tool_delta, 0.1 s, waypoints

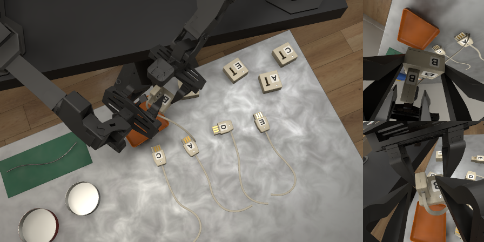R -90 910 321, 50 56 66, 79 1 -61, 40. L -67 946 333, -39 81 -44, 76 2 -65, 54. Camera 1096, -2 96 27, 100 2 0

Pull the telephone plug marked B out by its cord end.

R500500508 L500500500499499500495
